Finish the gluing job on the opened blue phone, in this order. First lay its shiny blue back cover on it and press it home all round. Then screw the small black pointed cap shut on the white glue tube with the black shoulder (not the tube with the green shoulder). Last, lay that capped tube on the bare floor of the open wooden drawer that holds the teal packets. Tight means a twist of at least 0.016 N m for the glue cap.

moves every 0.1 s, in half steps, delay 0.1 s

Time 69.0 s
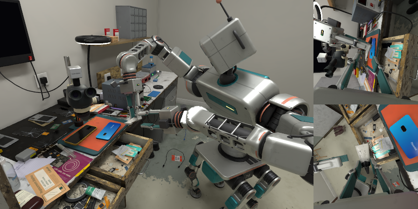C525 R477607433517594470422531555033e496535529 L493598414424534555527594480044e601562316

R466574439521474522500e478550396 L577454446e609490470
R462586429522472526500e490546377 L560460458e586494481
R458596424521472527500 L539474476
R460606422521474527500 L519486488
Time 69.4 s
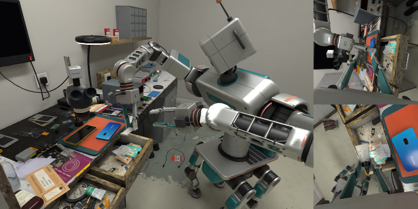C525 R472619424509598483413516546033e494543511 L505590406424534555528594480044e617561312

R460616425518478522500
R463620431512484516500
R468618441508490512500
R474610449503494508500
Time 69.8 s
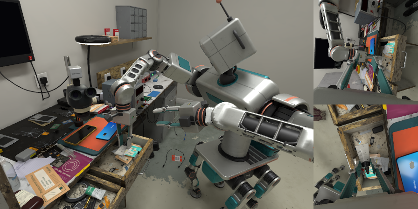C525 R466635413501600493407503537033e495552495 L506589405424534555528594480044e618561312

R480594460
R483572471
R489542482
L501500501
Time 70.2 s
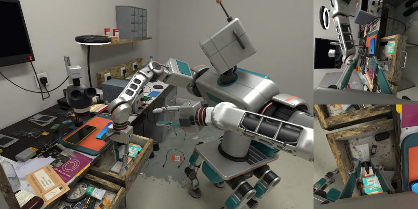C525 R463652405498600495406500534033e496565484 L506589405424534555528594480044e618561312

hold
R500502500
hold
hold
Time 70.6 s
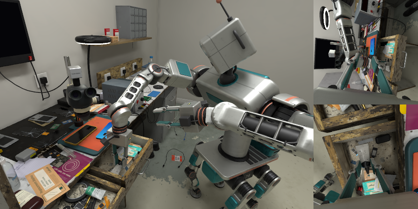C525 R462654405497600494406499534033e496566483 L506589405424534555528594480044e618561312

R500502500
R499506499
R500512497
R500514497
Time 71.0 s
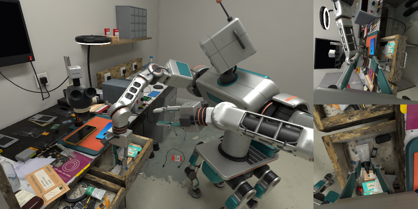C525 R462655405497600494406499534033e496566483 L506589405424534555528594480044e618561312

R500514497
R499514499
R499514499
R499512499
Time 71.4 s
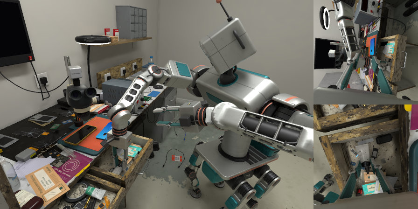C525 R462657404497600494406499534033e496568483 L506589405424534555528594480044e618561312

R500510500
R500508500
R500510500
R500510500
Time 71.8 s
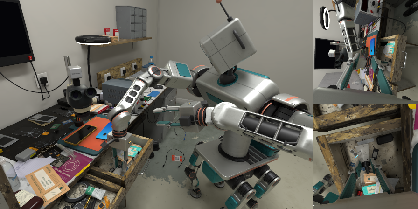C525 R462659404497600494406499534033e495569482 L506589405424534555528594480044e618561312

R500510500
R500510500
R500500500
hold
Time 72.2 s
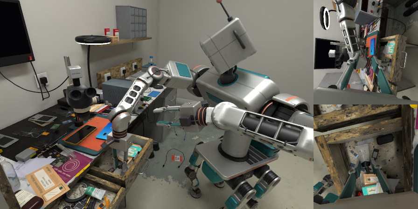C525 R462659404497600494406499534033e495569482 L506589405424534555528594480044e618561312

hold
hold
hold
hold
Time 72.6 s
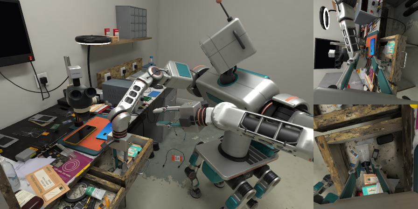C525 R462659404497600494406499534033e495569482 L506589405424534555528594480044e618561311

R500500500500500500513
hold
hold
hold
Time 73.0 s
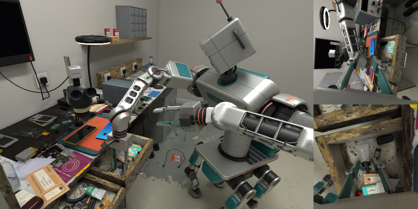C525 R462659404497600494406499534046e495569482 L506589405424534555528594480044e618561312

hold
hold
hold
R500492500
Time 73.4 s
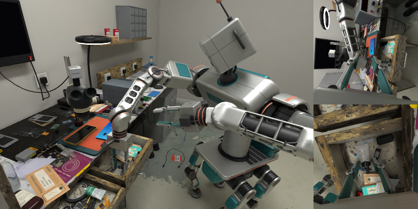C525 R462659404497600494406499534046e495569482 L506589405424534555528594480044e618561312

R500476500
R501450501
R503424503500502500507
R512404508
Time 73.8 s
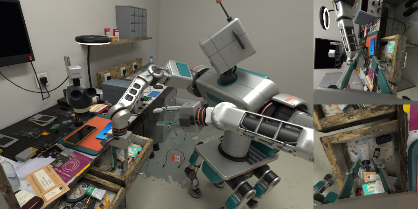C525 R462653404497600494406499534046e496565483 L506589405424534555528594480044e618561311

R523392516500500500514
R538388527
R550390537500500500506
R558396543
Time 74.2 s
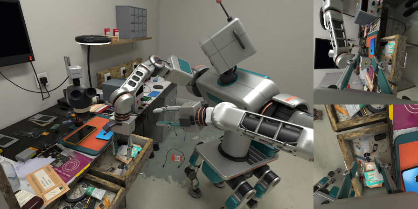C525 R466637407496600494406499535064e497556488 L506589405424534555528594480044e618561311

R563402547501500499504
R557414544
R550428537e508454548
R535448527e499478537
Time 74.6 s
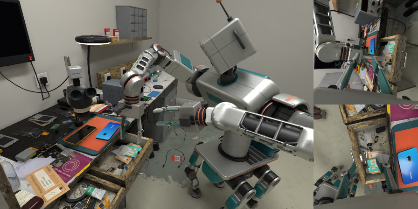C525 R475621414496600493406499535070e499542498 L506589405424534555528594480044e618561311

Re498492520
hold
hold
hold
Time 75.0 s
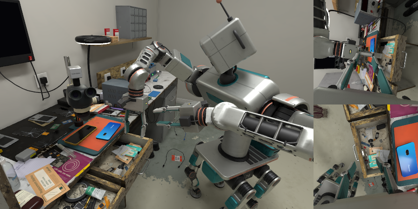C525 R479617417497600494406499535070e499539502 L506590405424534555528594480044e618561311

hold
hold
hold
hold
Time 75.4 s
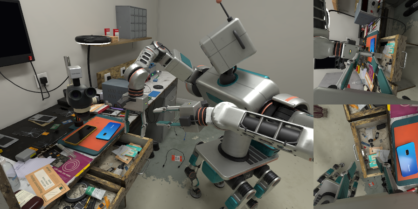C525 R479616417497600494406499535070e499539502 L506589405424534555528594480044e618561312

hold
hold
hold
hold
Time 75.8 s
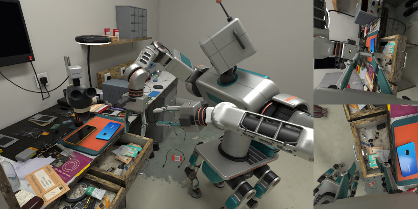C525 R479617417497600494406499535070e499539502 L506589405424534555528594480044e618561312

hold
hold
hold
hold
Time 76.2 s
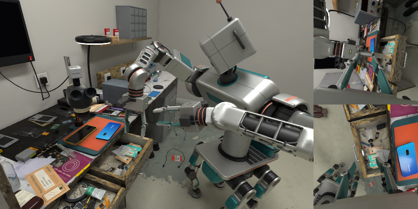C525 R479617417497600494406499535070e499539502 L506589405424534555528594480044e618561312

done
